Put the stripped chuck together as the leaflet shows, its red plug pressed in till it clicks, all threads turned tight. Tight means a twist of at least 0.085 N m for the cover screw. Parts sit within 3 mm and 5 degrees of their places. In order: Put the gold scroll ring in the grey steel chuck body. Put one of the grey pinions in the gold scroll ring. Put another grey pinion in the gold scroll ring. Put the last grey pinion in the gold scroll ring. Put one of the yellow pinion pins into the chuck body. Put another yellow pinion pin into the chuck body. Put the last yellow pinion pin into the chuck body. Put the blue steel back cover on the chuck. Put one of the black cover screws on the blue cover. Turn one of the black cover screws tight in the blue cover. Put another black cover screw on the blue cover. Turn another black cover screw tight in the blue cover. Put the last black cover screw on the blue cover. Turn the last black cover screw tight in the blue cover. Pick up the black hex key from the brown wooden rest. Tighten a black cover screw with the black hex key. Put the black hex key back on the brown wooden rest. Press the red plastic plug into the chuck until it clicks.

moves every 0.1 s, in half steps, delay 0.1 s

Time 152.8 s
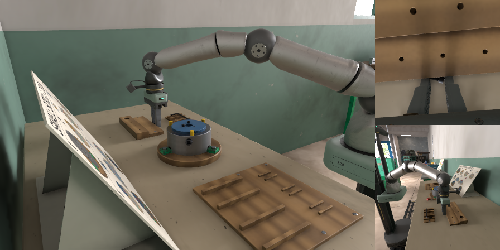C520 R470586486500600500450500587019e555513458

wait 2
R500496500
R502480498
R505464494500494500500
R516462478500476500500
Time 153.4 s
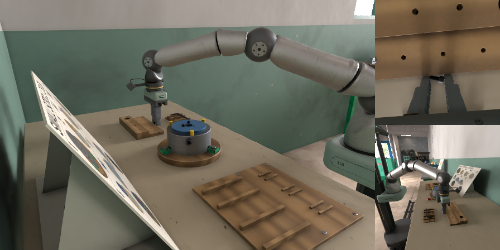C520 R470583485500600500450500586019e555512457

R530472459500460500500
R547482438500450500500e537420458
R554492427500446500500
R552502429502448500500
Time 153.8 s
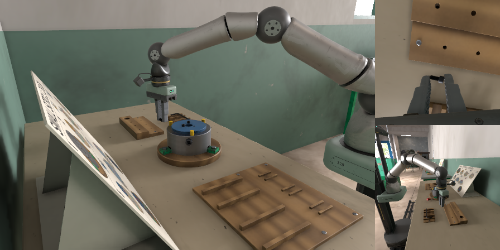C520 R478578475499600500425499566019e561498452

R546510440500452498500
R533524455500462498500
R521532474500472500500
R509530487500486500500
